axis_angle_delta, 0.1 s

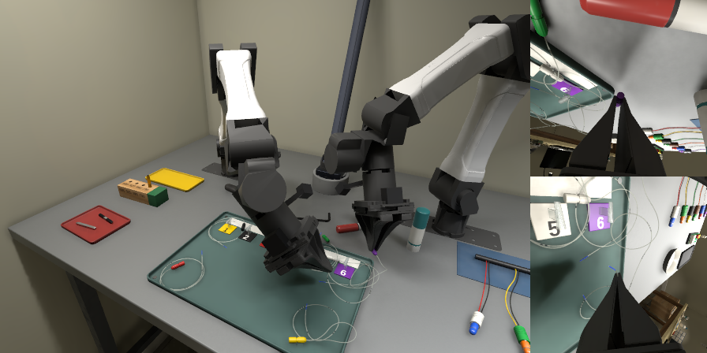R 367 115 56, 1 71 -71, -24 69 69, 0. L 242 168 29, 40 30 -87, -62 78 -2, 7. Camera 751 217 422, -77 -44 -46, -49 87 -1

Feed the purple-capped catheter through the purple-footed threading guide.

right position: -0.3 0.2 -0.3; rotation: 0.60 -0.25 0.76 0.3
left position: -0.2 0.1 -0.8; rotation: 0.74 0.60 -0.29 1.0; gripper: 0.3
